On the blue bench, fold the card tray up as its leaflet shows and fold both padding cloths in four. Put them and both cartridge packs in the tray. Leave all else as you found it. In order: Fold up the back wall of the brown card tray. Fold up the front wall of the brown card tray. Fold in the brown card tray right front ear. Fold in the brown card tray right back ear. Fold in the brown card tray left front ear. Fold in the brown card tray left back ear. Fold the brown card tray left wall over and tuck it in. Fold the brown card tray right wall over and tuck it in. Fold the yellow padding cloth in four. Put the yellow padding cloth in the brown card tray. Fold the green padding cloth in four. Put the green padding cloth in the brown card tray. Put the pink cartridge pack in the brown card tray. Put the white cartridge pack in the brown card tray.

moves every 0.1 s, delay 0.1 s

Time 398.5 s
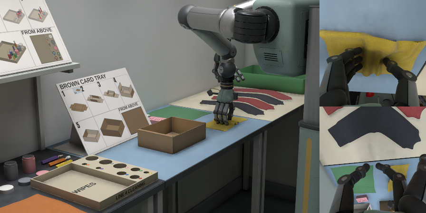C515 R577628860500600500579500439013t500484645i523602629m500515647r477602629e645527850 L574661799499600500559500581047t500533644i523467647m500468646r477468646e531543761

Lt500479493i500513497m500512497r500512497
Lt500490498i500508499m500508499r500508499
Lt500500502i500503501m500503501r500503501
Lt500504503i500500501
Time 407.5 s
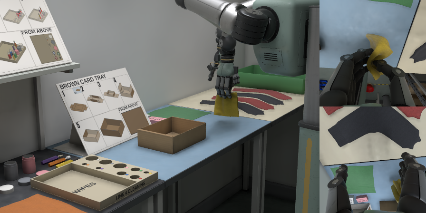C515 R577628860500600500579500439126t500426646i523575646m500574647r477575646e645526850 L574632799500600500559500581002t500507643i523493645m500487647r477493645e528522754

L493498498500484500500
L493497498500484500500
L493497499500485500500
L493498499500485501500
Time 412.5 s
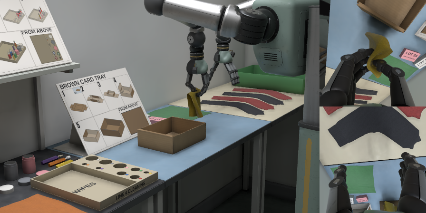C515 R577628859500600500579500439126t500424645i523575646m500574646r477575646e645526850 L539624774503600505403502523001t500507643i523494645m500487647r477494644e498526714

L481497468500485497500
L480498468500486497500
L480499468500486497500
L480500468500486497500
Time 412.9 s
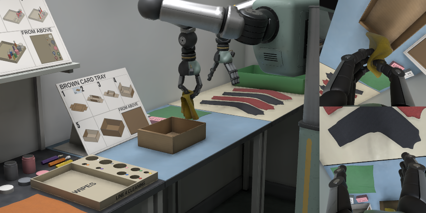C515 R577628859500600500579500439126t500424645i523575646m500574646r477575646e645526850 L530622761506600507400506501001t500507643i523495645m500487647r477494644e494528694

L481500469500487497500e502506458
L480499469500486497500
L481499469500486498500
L481500469500487498500
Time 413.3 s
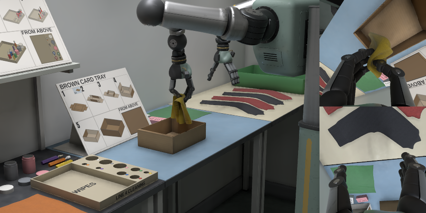C515 R577628859500600500579500439126t500424645i523575646m500574646r477575646e645526850 L521623747509599509403511479001t500507643i523495645m500487647r477494644e494532672

L480500469500487497500
L480499469500486497500t500492497r500502500
L480499468500486497500
L481500469500486497500m500509497
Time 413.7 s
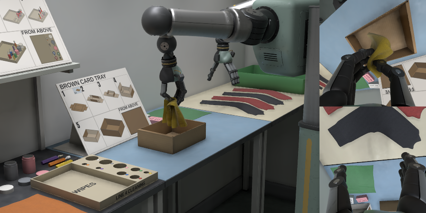C515 R576628859500600500579500439126t500424645i523575646m500574646r477575646e645527850 L511623733512599512410515459001t500507643i523495645m500487647r477494644e499538653

L481500469500486498500i500502499
L481499469500486498500t500492496m500510497r500502499
L480499470500486497500
L483499473500488497500
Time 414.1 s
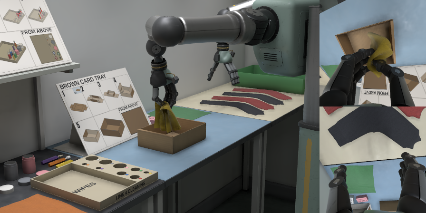C515 R576628859500600500579500439126t500424645i523575646m500574646r477575646e645527850 L502623719513598515422520441001t500506643i523495645m500487647r477495645e508545637

L485499476500489498500
L484499476500489498500e512502485
Re497499499 L483499472500487498500e513498485
L486500475499489499500e511497488
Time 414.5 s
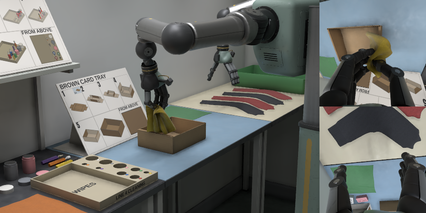C515 R576628859500600500579500439126t500424645i523575646m500574646r477575646e645526850 L494623707515597518434523428001t500506643i523495645m500487647r477495644e515549629

L493499486
L499498498500499500500
hold
hold
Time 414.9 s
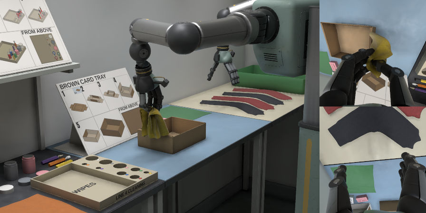C515 R576628859500600500579500439126t500424645i523575646m500574646r477575646e644526850 L490623700514597519442524422001t500506643i523495644m500487647r477495644e518548625

hold
hold
L502499500
hold
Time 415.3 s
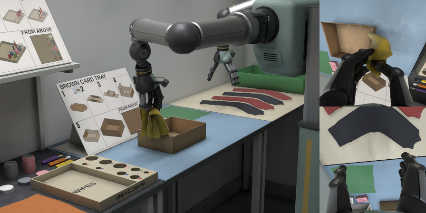C515 R576628859500600500579500439126t500424645i523575646m500574646r477575646e644526850 L490623701514597519442524422001t500506643i523495644m500487647r477495644e518548625

hold
hold
hold
hold
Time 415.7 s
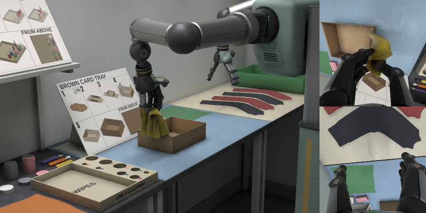C515 R576628859500600500579500439126t500424645i523575646m500574646r477575646e644526850 L490623701514597519442524422001t500506643i523495644m500487647r477495644e518548625

hold
hold
hold
hold
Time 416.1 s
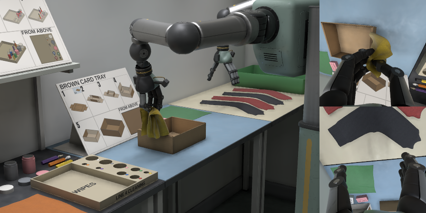C515 R576628859500600500579500439126t500424645i523575646m500574646r477575646e644526850 L490623701514597519442524422001t500506643i523495644m500487647r477495644e518548625

hold
hold
hold
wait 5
L498501497
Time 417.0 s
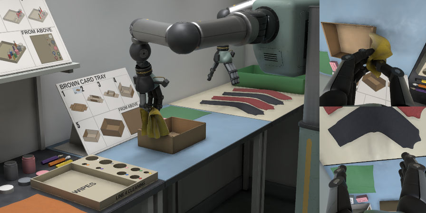C515 R576628859500600500579500439126t500424645i523575646m500574646r477575646e644526850 L490623701514597519442524422001t500506643i523495644m500487647r477495644e518548625

L495504493499500501500
L496506493498500502500
L498508496497500502500
L501509500497500503500
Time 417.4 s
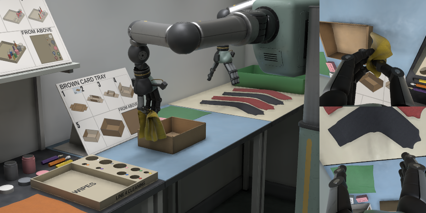C515 R576628859500600500579500439126t500424645i523575646m500574646r477575646e644526850 L488626698513598517442522422001t500506643i523495644m500487647r477495644e518548625

L503510503496500503500
L505510505496500503500
L506509507496500504500
L508507508496500504500
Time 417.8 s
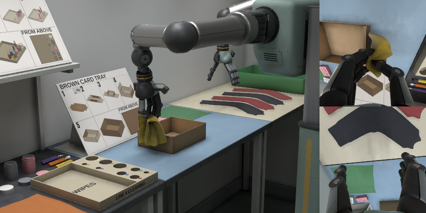C515 R576628859500600500579500439126t500424645i523575646m500574646r477575646e644526850 L489630700508599512441514421001t500506643i523495644m500487647r477495644e516548627

L510505510496500503500
L510504511496500503500
L510504512495500503500
L510505512495500503500
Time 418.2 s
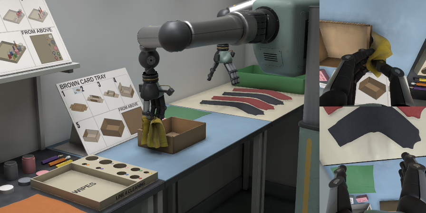C515 R576628859500600500579500439126t500424645i523575646m500574646r477575646e644526850 L492633704504600505441506420001t500506643i523495644m500487647r477495644e512547632

L510505512496500504500
L510504512496500504500
L511504511496500503500
L511505512496500503500
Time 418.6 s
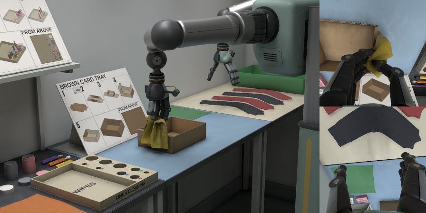C515 R576628859500600500579500439126t500424645i523575646m500574646r477575646e644526850 L496636710499600498440498420001t500506643i523495644m500487647r477495644e506548640

L510505512496500503500e485497525
L510504511496500503500e485495527
Re498502500 L509504511496500503500e487494529
L509506510496500503500e488495529
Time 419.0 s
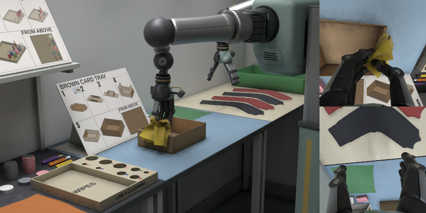C515 R576628859500600500579500439126t500424645i523575646m500574646r477575646e644526850 L500638715494600492441490420001t500506643i523495644m500487647r477495644e500547650

Re498500499 L508506510496500504500e488495531
L509507509495500504500e488494533
L508507508495500504500e490493534
L507508508495500503500e492494537
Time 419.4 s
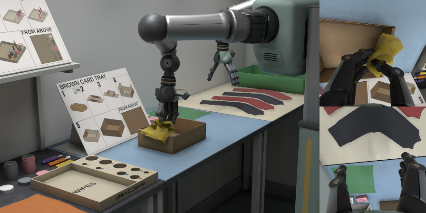C515 R576628859500600500579500439126t500424645i523575646m500574646r477575646e644526850 L503642719489598485442482421001t500506643i523495644m500487647r477495644e495544663

L507509508495500503500e493496535
L507509507496500504500e495497534
L506508507496500504500e497499535
L506508507496500503500e499498537
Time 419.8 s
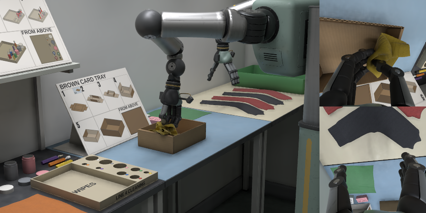C515 R576628859500600500579500439126t500424645i523575646m500574646r477575646e644526850 L506646722484596479443473422001t500506643i523496644m500487647r477495644e492542679

L506509506496500503500e500499535
L505508506497500503500e501499530
L506508506497500502500e502502528
L506508506498500502500e503501527
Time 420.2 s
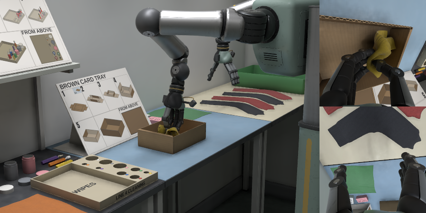C515 R577628859500600500579500439126t500424645i523575646m500574646r477575646e644526850 L508650725480594473444466424001t500506643i523496644m500487647r477495644e492542693

L505508505498500502500e503501524
L505508505498500501500e504502523
L505508505498500501500e504501522
L505508505498500502500e504504521
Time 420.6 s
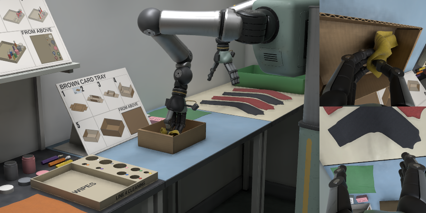C515 R577628859500600500579500439126t500424645i523575646m500574646r477575646e645526850 L510654728478593469445462426001t500506643i523496644m500487647r477495644e493542703

L505508505498500502500e505506521
L505509504498500502500
L504508504
L503504503499500501500
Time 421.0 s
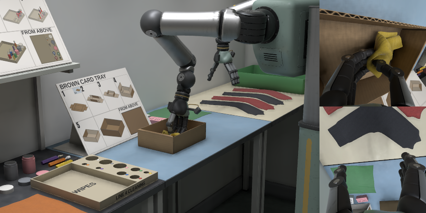C515 R577628859500600500579500439126t500424645i523575646m500574646r477575646e645526850 L512658730475591467446458427001t500506643i523496644m500487647r477495644e495544712

hold
L501499499
hold
hold
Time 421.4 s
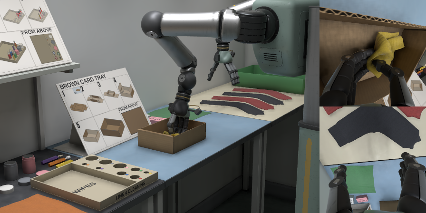C515 R577628859500600500579500439126t500424645i523575646m500574646r477575646e645526850 L512659731475591466446458427001t500506643i523496644m500487647r477495644e496545715

hold
hold
L500500499
hold
L500499499
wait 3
Lt500493497i500501500r500501500
L501499500t500498499i500498501m500507498r500498501
L501498500t500506501i500493502m500502499r500493502
Lt500506502i500494502r500494502e502496505
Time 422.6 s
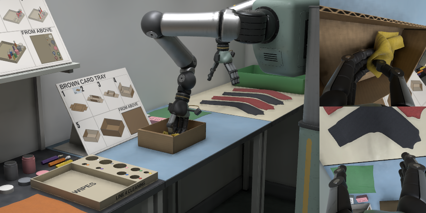C515 R577628859500600500579500439126t500424645i523575646m500574646r477575646e645526850 L512659731475591466446458427002t500506643i523495645m500487647r477495645e496545714

L501498499t500510501i500491501m500498499r500492501
L501498500t500506502i500497501m500500499r500497501
Lt500506500i500495500m500496500r500495500
L501498500t500502500i500498500m500498500r500498500
